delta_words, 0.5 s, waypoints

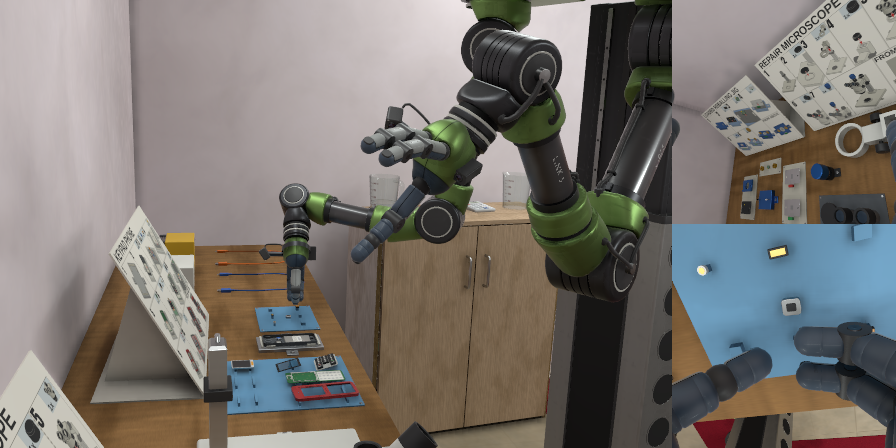R -80 515 1523, 1 100 -7, -6 7 100, 12, tips 0 -15 130, 12 14 131, -12 14 131. L 40 125 687, -69 37 -62, -8 81 58, 126, tips 0 75 145, 12 -74 147, -12 -74 147. Base. Camera 557, 1 21 98, 100 -3 0

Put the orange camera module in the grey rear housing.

R right 8 down 8 away 58 cw 3 open 1t500500500i500500500m500500500 L right 0 tipaway 0 B500500500
